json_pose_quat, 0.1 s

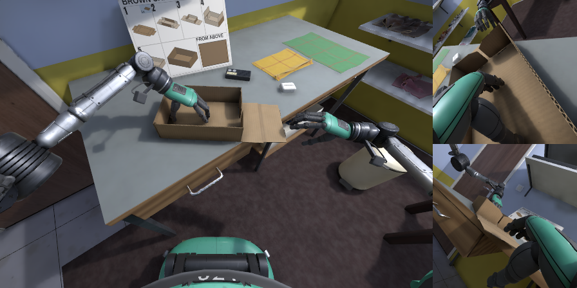R 505 -293 779, 20 71 -68, 18 65 74, 89, tips 15 -5 124, 21 99 126, 4 99 125, -13 99 122, -28 99 105. L 565 95 795, 1 -3 -100, 3 100 -3, 96, tips 16 11 122, 21 -106 124, 4 -106 125, -13 -107 121, -28 -104 102. Base. Head 0 44. Camera 166 0 1218, 56 0 -83, 0 -100 0
{"right": {"position": [0.505, -0.293, 0.779], "rotation": [0.056, 0.124, 0.907, 0.398], "gripper": 0.089, "thumb": [0.015, -0.005, 0.124], "index": [0.021, 0.099, 0.126], "middle": [0.004, 0.099, 0.125], "ring": [-0.013, 0.099, 0.122], "little": [-0.028, 0.099, 0.105]}, "left": {"position": [0.565, 0.095, 0.795], "rotation": [0.005, 0.017, 1.000, -0.013], "gripper": 0.096, "thumb": [0.016, 0.011, 0.122], "index": [0.021, -0.106, 0.124], "middle": [0.004, -0.106, 0.125], "ring": [-0.013, -0.107, 0.121], "little": [-0.028, -0.104, 0.102]}, "base": [0.000, 0.000, 0.000], "head": [0.001, 0.767]}

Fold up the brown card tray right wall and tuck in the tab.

{"right": {"position": [0.504, -0.297, 0.754], "gripper": 0.092, "thumb": [0.015, -0.006, 0.124], "index": [0.021, 0.100, 0.126], "middle": [0.004, 0.100, 0.125], "ring": [-0.013, 0.100, 0.122]}, "left": {"position": [0.564, 0.097, 0.788], "rotation": [0.001, 0.016, 1.000, -0.011], "thumb": [0.018, 0.008, 0.122], "index": [0.021, -0.107, 0.123], "middle": [0.004, -0.102, 0.126], "ring": [-0.012, -0.106, 0.121]}}
